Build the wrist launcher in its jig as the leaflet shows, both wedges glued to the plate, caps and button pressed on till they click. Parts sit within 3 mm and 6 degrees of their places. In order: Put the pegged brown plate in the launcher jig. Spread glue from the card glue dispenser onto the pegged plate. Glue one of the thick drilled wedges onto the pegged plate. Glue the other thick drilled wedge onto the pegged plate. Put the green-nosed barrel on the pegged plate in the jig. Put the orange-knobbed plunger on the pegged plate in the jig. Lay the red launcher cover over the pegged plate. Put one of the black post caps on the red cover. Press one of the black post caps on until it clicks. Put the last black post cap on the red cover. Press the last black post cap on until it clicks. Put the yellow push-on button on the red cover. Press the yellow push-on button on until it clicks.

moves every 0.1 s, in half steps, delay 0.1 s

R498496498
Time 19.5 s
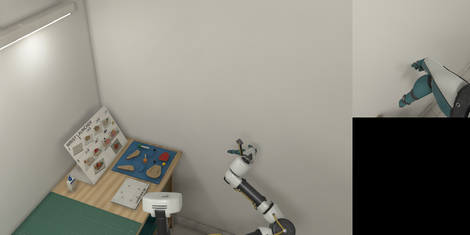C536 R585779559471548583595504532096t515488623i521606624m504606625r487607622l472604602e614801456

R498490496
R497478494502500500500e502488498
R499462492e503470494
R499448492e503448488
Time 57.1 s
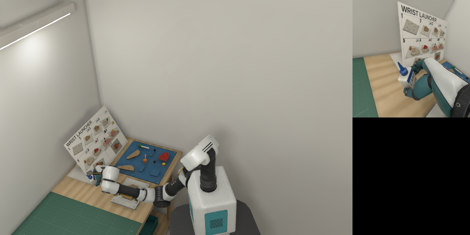C536 R390841564455589505482485597039t515518624i524572625m506572626r490543556l478542551e485845535

R466500484490550552500
R466500484490548552500
R454502488489548550500
R437506495489546547500
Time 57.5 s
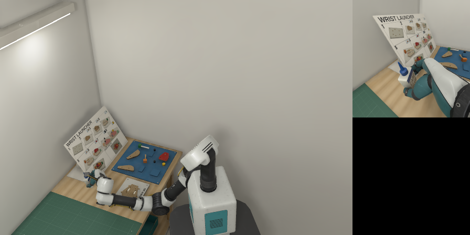C536 R381841562431569521521492597039t515518624i524572625m506572626r490543556l478542551e481845525

R419512509494532533500
R410514522497518518500
R412520531498508510500t502512498
R427530528
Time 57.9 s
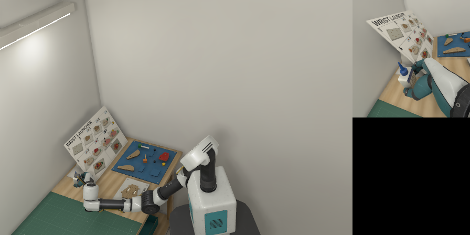C536 R363845566425558532538499593039t515518624i524572625m506572626r490543556l478542551e467833523

R442540524
R464542516
R488544507
R501536502
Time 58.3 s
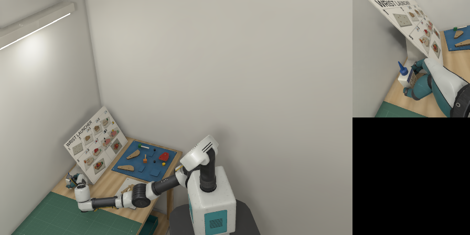C536 R354853570424557532538499592039t516518624i524572625m506572626r490543556l478542551e460825523

R503518500t501511498i500495499m499494498
R503504500t500505500i500498500m500497500
R503500497t500499500i500501500m500501500
R503500497t500498500i500503500m500503500
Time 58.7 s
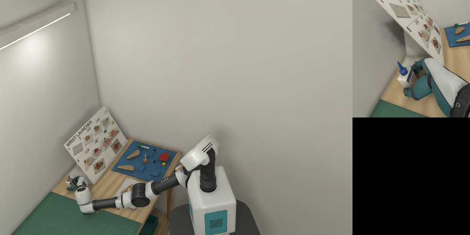C536 R354857570424557531538500593041t516517624i524573625m506572626r490543556l478542551e459824523

Rt500496500i500505500m500505500
Rt500489500i500511500m500513500r500499502l500499501
Rt500492500m500511500r500498506l501498505
R504494499t499496500m500507499r500499505l500499504
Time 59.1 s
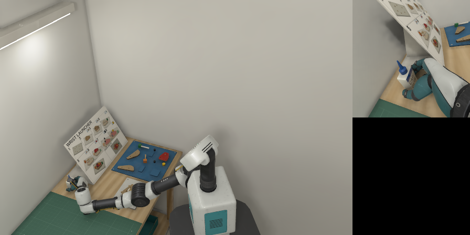C536 R354858570424557531538500593057t516510625i524581625m506582626r490542557l478541552e459824523

Rr500499503l500499503
Rr500500502l500500502
Rr500500502
Rr500500502l501500502
R504494499r500500502
R506494501r500500502l500500502
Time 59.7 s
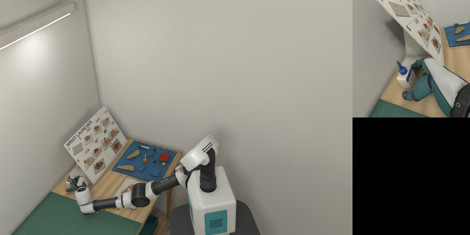C536 R354858570424557531538500593062t515508624i524585625m506586625r490541563l478540557e459824523

Rr500500502l500500502
hold
Rr500499501
hold
R507490497
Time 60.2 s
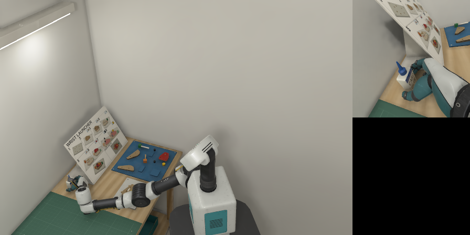C536 R354858570424557531538500593062t515508624i524585625m506586625r490540566l478540559e460824523

R521480491
R537468485
R555454479
R565446475
